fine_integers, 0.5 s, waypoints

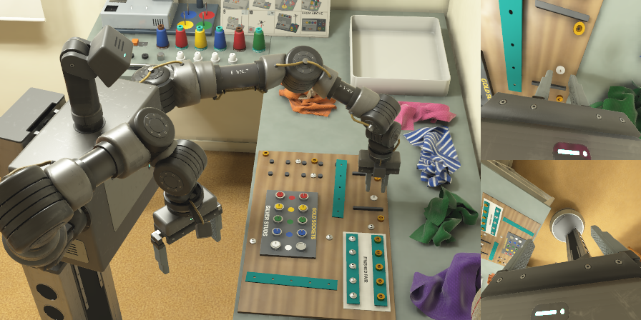R 372 -212 456, 0 0 -100, -50 -86 0, 110. L 611 493 54, 0 0 -100, 97 24 0, 32. Base. Camera 790 -994 1452, -28 70 -66, 94 35 -3
37200,-21194,45615,-30322,8203,-49,11000,61121,49262,5446,-19362,-24714,-16,3191,0,0,0

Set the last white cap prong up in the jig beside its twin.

37201,-21181,45602,-30324,8202,-44,11000,61064,49215,2075,-19361,-24714,-28,3191,16,1,-3
